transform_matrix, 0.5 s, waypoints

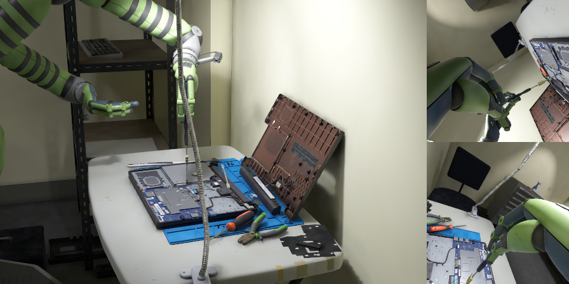R 651 -336 202, -12 -34 -93, -32 -88 36, 1, tips 17 33 146, 24 48 142, 6 50 141. L 532 -168 201, 90 -43 0, 43 90 1, 26, tips 15 -20 147, 23 -62 144, 7 -62 144. Camera 354 -1687 597, 25 92 -31, 97 -26 0
right matrix: 0.941 -0.318 -0.116 0.651 -0.338 -0.878 -0.338 -0.336 0.005 0.357 -0.934 0.202; gripper: 0.001; thumb: 0.017 0.033 0.146; index: 0.024 0.048 0.142; middle: 0.006 0.050 0.141
left matrix: 0.001 0.432 0.902 0.532 0.007 0.902 -0.432 -0.168 -1.000 0.007 -0.002 0.201; gripper: 0.026; thumb: 0.015 -0.020 0.147; index: 0.023 -0.062 0.144; middle: 0.007 -0.062 0.144

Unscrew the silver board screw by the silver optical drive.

right matrix: 0.941 -0.318 -0.116 0.651 -0.338 -0.878 -0.339 -0.335 0.006 0.358 -0.934 0.195; gripper: 0.000; thumb: 0.017 0.047 0.145; index: 0.021 0.038 0.137; middle: 0.006 0.043 0.138
left gripper: 0.027; thumb: 0.015 -0.020 0.146
